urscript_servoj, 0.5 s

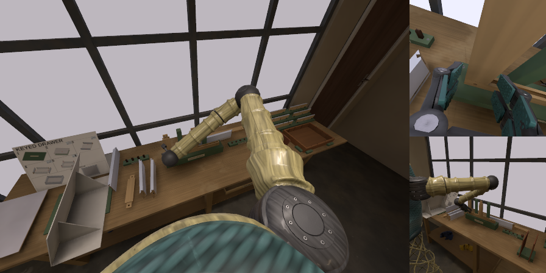R joints 93 46 53 121 25 73 116, 722 -238 944, 67 -23 -70, -31 -95 1, 60. Torso joints 817. Base. Head -39 43. Camera 115 -53 1670, 57 -46 -69, -62 -78 0
servoj([1.6269, 0.8066, 0.9183, 2.1050, 0.4363, 1.2808, 2.0302])
rq_move(118)
set_torso([0.817])
set_base([0.000, 0.000, 0.0000])
set_head([-0.6749, 0.7541])

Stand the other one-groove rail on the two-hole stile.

servoj([1.6753, 0.7294, 1.0398, 2.1284, 0.9013, 1.2623, 1.9260])
set_torso([0.820])
set_base([0.000, 0.000, -0.0002])
